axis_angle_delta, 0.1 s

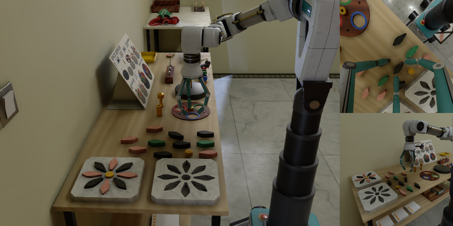R 419 -67 145, 0 0 -100, -27 96 0, 50, tips 0 -33 199, 26 15 199, -26 15 199. Camera 342 1148 784, 12 -87 -47, -99 -12 -2

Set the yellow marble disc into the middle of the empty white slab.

position: 0.1 3.4 -2.1; rotation: 0.09 -0.16 -0.98 2.5; gripper: 4.6; thumb: 0.0 0.2 0.1; index: -0.2 -0.1 0.1; middle: 0.2 -0.1 0.1
